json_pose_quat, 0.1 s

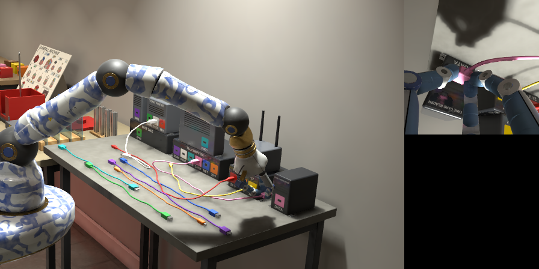R 608 -391 75, 49 1 -87, 1 100 2, 8, tips 0 -25 145, 3 2 145, -6 2 147. Base. Camera -424 -1419 653, 59 75 -28, 80 -60 6
{"arm": {"position": [0.608, -0.391, 0.075], "rotation": [0.253, 0.010, 0.967, 0.010], "gripper": 0.008, "thumb": [0.000, -0.025, 0.145], "index": [0.003, 0.002, 0.145], "middle": [-0.006, 0.002, 0.147]}, "base": [0.000, 0.000, 0.000]}

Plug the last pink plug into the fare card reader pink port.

{"arm": {"position": [0.619, -0.392, 0.054], "rotation": [0.256, -0.019, 0.966, 0.020], "gripper": 0.032, "thumb": [0.000, 0.002, 0.131], "index": [-0.029, -0.017, 0.113], "middle": [0.031, -0.017, 0.111]}}
